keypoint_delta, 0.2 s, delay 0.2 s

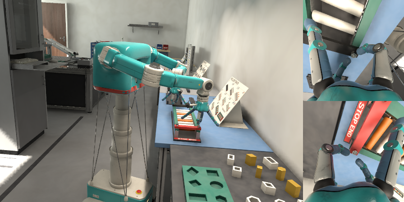R 287 458 1229, -2 100 0, 39 1 92, 23, tips 0 -20 110, 96 0 109, 0 16 110, -96 0 108. L 192 476 1649, 0 100 0, -48 0 -88, 23, tips 0 19 112, 92 0 112, 0 -18 111, -93 0 111. Base. Camera 559, 2 27 96, 100 -6 0

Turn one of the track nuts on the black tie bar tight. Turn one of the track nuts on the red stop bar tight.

R501501501500500496503500504t500502500i500500499m500502501r501500500 L500500500502500504498500496t500500499i504500496m500500500r497500497 B500500500
